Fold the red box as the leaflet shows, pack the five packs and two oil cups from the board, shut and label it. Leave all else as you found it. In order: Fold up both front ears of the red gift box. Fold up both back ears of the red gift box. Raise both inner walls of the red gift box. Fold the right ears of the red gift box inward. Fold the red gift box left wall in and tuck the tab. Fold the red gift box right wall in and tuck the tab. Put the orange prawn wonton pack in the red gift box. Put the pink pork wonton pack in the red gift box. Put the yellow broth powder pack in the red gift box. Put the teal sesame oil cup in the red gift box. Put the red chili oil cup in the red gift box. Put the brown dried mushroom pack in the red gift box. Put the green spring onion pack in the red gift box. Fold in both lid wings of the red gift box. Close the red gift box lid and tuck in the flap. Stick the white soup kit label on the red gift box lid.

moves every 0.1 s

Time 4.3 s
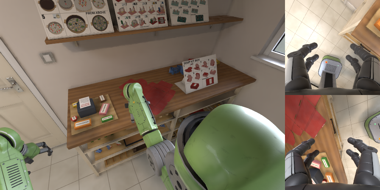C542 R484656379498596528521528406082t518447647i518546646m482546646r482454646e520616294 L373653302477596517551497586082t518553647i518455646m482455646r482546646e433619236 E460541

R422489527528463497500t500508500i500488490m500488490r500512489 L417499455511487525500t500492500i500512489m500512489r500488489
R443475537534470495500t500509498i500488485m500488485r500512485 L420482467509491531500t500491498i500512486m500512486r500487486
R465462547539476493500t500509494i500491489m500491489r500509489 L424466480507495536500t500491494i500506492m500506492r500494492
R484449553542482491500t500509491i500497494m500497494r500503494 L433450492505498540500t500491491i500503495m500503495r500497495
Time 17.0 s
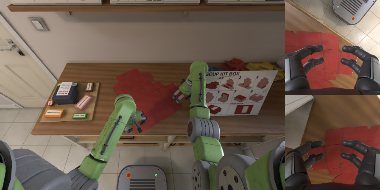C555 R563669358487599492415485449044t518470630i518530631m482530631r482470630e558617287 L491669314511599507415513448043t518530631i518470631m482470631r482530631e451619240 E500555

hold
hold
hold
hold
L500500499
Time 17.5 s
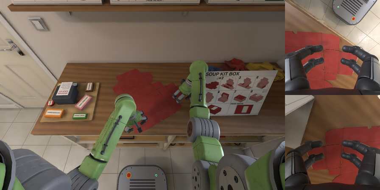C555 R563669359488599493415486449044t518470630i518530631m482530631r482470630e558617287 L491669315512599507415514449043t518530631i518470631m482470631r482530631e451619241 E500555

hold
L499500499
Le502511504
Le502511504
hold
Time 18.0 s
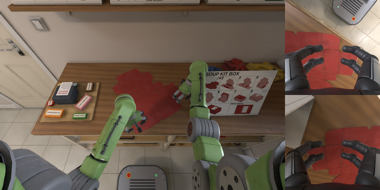C555 R563669359488599493415486449044t518470630i518530631m482530631r482470630e558617287 L491669315512599507415514449043t518530631i518470631m482470631r482530631e452620241 E500555

R500505499 L500505499
R499515499 L500514499
R499526499 L500526500
R499535499 L501535500
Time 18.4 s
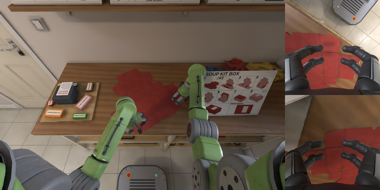C555 R563677359488599492415486449044t518470630i518530631m482530631r482470630e558619288 L491677315512599507415514449043t518530631i518470631m482470631r482530631e452623241 E500555

R499535499 L501535500
R499527499 L501527500
R498517499 L500517499
R498511498 L500511499
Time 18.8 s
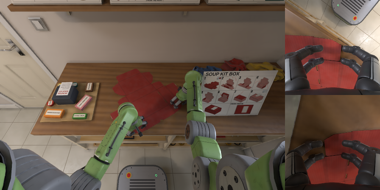C555 R563687358488599492415485449044t518470630i518530631m482530631r482470630e558624287 L492687315512599507415514449043t518530631i518470631m482470631r482530631e451626241 E500555

R499505498 L500506499
hold
hold
hold
R498501498 L501501500
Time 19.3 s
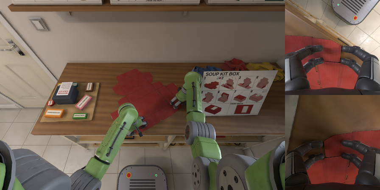C555 R563688359488599493415486449043t518470630i518530631m482530631r482470630e558624287 L492688315512599507415514449043t518530630i518470631m482470631r482530630e452627241 E500555

R497501497t500500501r500500501 L503501501
R495501496 L505501502r500500501
R493501495500500500500 L506501503
R493502495 L506501502t500500501
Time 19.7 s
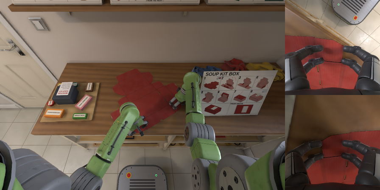C555 R561688358489599494415487449047t518467631i518530631m482530631r482468631e557625286 L493688317511599507415513449046t518532630i518470631m482470631r482532630e452627243 E500555

R494503496t500501500i500499499m500498499r500502499 L506502502
R495503496t500505499i500494498m500494498r500509497 L505502502i500504499m500504499r500495499
R495503496 Lt500495499i500506498m500506498r500492498
R495503495499501501500 L501501502500501498500
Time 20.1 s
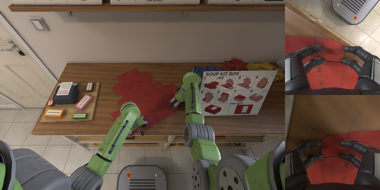C555 R561688358489599494415488449044t518465632i518525629m482525629r482466631e557625285 L494688317511599507415512449043t518534630i518475629m482475629r482533630e453627244 E500555

R493502492499503501500 L498501503500502498500
R491502487499505501500 L493500505501505499500t500495500
R489502484500507501500 L489500506501507499500
R487502482500508501500t500507498 L486500507501508498500
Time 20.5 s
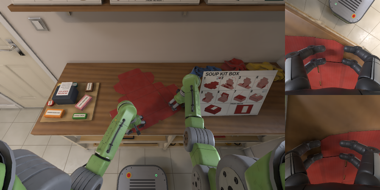C555 R559687354489599495411488455043t518465632i518524629m482524629r482466631e556626281 L489688318511599505412512455041t518533630i518476629m482476629r482533630e452627243 E500555

R486502481499509501500 L485500507501509498500
R486503482499509501500 L485500508501509499500r500493499
R485503482499509501500 L485501509501509499500t500496500i500499501m500499501
R485502482499508502500 L486501509501509499500r500494499
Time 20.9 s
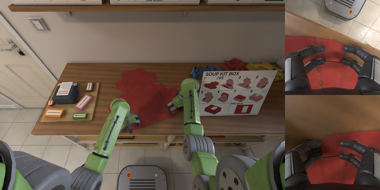C555 R556687348489599496407488465043t518465632i518524629m482524629r482466631e554628274 L482688320512599504407513465041t518534631i518476629m482476629r482533630e453627244 E500555

R485502482499508502500r500509498 L486501509501509499500
R484502483500509501500 L487501509501509499500i500499500m500499500e501505507
R483503483500509501500t500506499i500501501 L487501509500509499500e501505507
R483503483499509501500 L487501509500509499500
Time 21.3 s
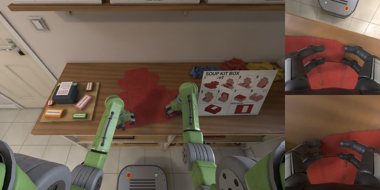C555 R551687342488599498403488478043t518465631i518524629m482524629r482466631e553629267 L475687324512599502403512478043t518534631i518475629m482475629r482534630e453628247 E500555

R483503483499509502500m500501500 L487501510501509498500
R483502483499509502500 L487501509501509498500
R482503483499509502500 L488501509500509499500i500501500m500501500r500492499
R482503485499508502500 L489501509500509499500
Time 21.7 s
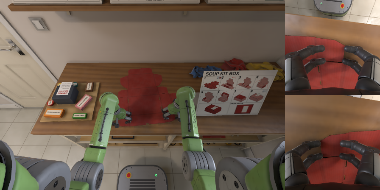C555 R546687336488599499401488491044t518465631i518525630m482525629r482466631e552630260 L468687328513599501401513491043t518535631i518475629m482475629r482534630e453628250 E500555

R483502487500508502500 L490501509501508499500
R485503489500506501500 L493502507501506499500r500492499
R489503492500504501500 L497502505500504499500r500493499
R492503495 Li500499500m500499500
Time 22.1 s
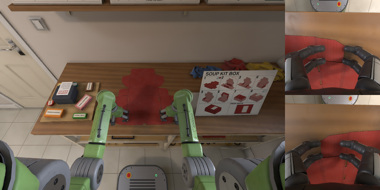C555 R543687332488599501401488498044t518465631i518525630m482525629r482466631e551630255 L464687331513599500401513498042t518534631i518476629m482476629r482533630e453629254 E500555

R494502497499501502500 L503502500500501499500r500494499
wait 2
Lr500493499
R494501499 L504500499i500501500m500501500
R494498499 L504497499
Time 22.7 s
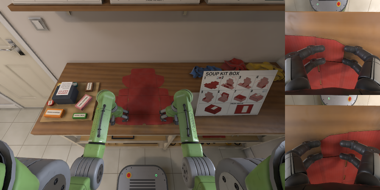C555 R543687332487599500401487499044t518465631i518525630m482525629r482466631e551630255 L464687331513599500401513498043t518534631i518475629m482475629r482534630e453629254 E500555

R494493499 L504492499
R493488499 L506487499
R491483499t500507498i500499499m500499500r500510497 L508483499
R489481499 L511481499
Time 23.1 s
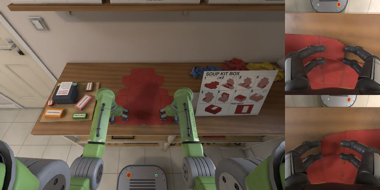C555 R542683331487599500401487499044t518464632i518525629m482525629r482466631e551628255 L465683330513599500401513498044t518536632i518476629m482476629r482535631e453627253 E500555

R485481499 L515481499
R481483499 L519482500
R477485499500500503500e497497503 L523485500
R473489499500500505500t500505500i500501500r500508499 L527488500500500496500i500499500m500499500
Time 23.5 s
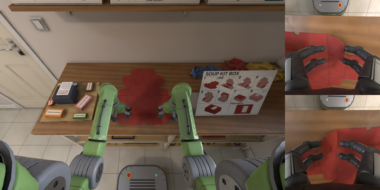C555 R537674332487599501401487499041t518467630i518524629m482524629r482468629e550625257 L470674331512599501401512498043t518535630i518476629m482476629r482534630e454624256 E500555

R472493500499500508500i500501501m500501500r500506500 L528492500500500492500r500493499
R473496500499500513500t500503502i500502501m500502501 L528496500499501486500i500498500m500498500
R474499500499500517500i500502501m500503501r500501502 L526499500499501482500t500498502r500498502
R475502500499500520500i500502501r500498503 L525501500499500480500i500498501m500498501
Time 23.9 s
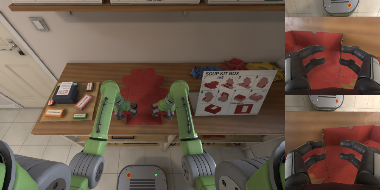C555 R526669332474596500404474499035t518474628i518526630m482526630r482476628e550624257 L481669332527596501404527499036t518527628i518474629m482474629r482526627e454622256 E500555

R476505500500500521500t500497503i500502501 L524505499500500479500i500498501m500498501r500503503
R478508500500500522500t500499501i500498500m500498500r500500501 L523508499500500478500
R482510499500500518500r500502500 L518510499500500482500t500502500i500497500m500497500r500503501
R489514498501500510500 L511515498500500490500t500502500i500498500m500498500r500503501
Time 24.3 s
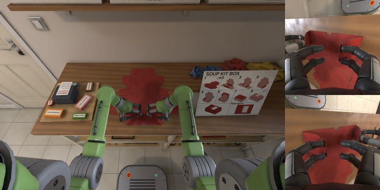C555 R516672331449586499414449499037t518473630i518525630m482525630r482474630e551626255 L491672331552586500414552498041t518528630i518472630m482472630r482528630e453625254 E500555

R495511498t500498501i500504501m500504501r500496501 L504512498
Rr500494501 L501505499
R500501499500500500500i500504500r500494501
Rt500498500i500502500m500502500r500498500
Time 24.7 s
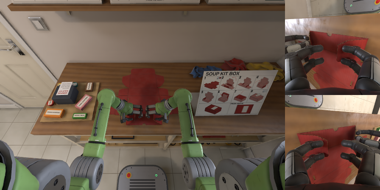C555 R515675331446584500416446499041t518471631i518529631m482529631r482470631e551628254 L492675331554584500416554498043t518530630i518471630m482471630r482530631e453626254 E500555

hold
Rr500501500
R501507499500500499500 L499508499500500501500
R502517499500500497500 L498518499500500503500
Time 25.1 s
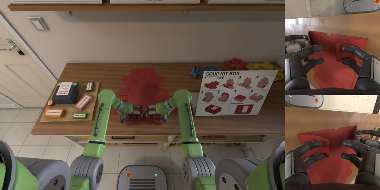C555 R515677331447585499415447499044t518470630i518529631m482530631r482471630e551628254 L491677331553585500415553498043t518530630i518471630m482471630r482530631e453626254 E500555

R502519499t500501500 L498520499500500503500
R502514500 L499514499
R502503500500500499500 L498503499501500501500
R503493499500500497500 L497493499501500503500
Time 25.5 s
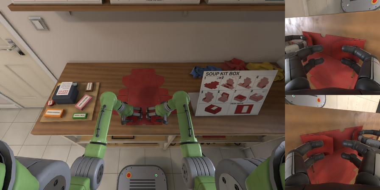C555 R516681331449586499414449499042t518472630i518529631m482530631r482471630e551629255 L491681331551586501414551499043t518529630i518471630m482471630r482531631e453628254 E500555

R507482499501500494500t500498501 L493483499500500506500t500501501r500499500
R512473499501500490500 L488473499500500510500
R519468500500500486500 L481467499500500514500
R525466501500500483500 L475466501500500517500
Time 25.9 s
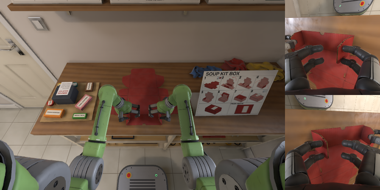C555 R523671331463593500407463499044t518470631i518529631m482530631r482471630e550625255 L484671331537593501407537499043t518530631i518471630m482471630r482530631e453624254 E500555

R528471509500500483500 L472472509499500517500
R528479519500500486500 L471480519499500515500
R525489532499500490500 L474489532500500510500
R522497542499500494500 L478497542500500506500
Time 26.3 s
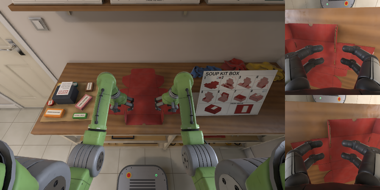C555 R534664341480598500402480499044t518470631i518529631m482530631r482471630e550620264 L473664341520598500402520498043t518530631i518471630m482471630r482530631e454618263 E500555

R518503548500500496500 L481503547500500504500
R516506549501500497500 L484506549500500503500
R513509549501500497500 L486508549501500502500
R512510548 L487510548501500502500
